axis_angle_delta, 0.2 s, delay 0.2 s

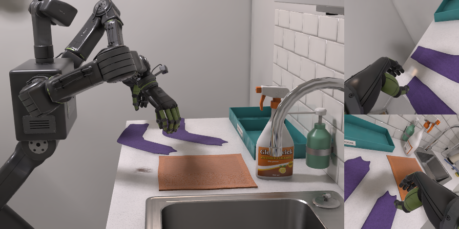R 435 -144 1000, 3 5 -100, 69 -72 -2, 40, tips 15 19 124, 21 75 125, 4 74 125, -12 75 122, -28 77 110. L 343 189 996, 4 -4 -100, -50 -86 1, 40, tips 15 -20 125, 21 -74 125, 4 -74 125, -12 -75 122, -28 -77 110. Base. Camera 369 -1656 1438, 5 97 -25, 100 -6 -2

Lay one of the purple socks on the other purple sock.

right position: -0.2 0.4 -4.3; rotation: 0.00 0.11 0.99 0.5; gripper: 4.0; thumb: 0.0 0.0 0.0; index: 0.0 0.0 0.0; middle: 0.0 0.0 0.0; ring: 0.0 0.0 0.0; little: 0.0 0.0 0.0
left position: -0.5 0.3 -4.2; rotation: 0.08 0.15 0.99 0.8; gripper: 4.0; thumb: 0.0 0.0 0.0; index: 0.0 0.0 0.0; middle: 0.0 0.0 0.0; ring: 0.0 0.0 0.0; little: 0.0 0.0 0.0
base: 0.0 0.0 0.0
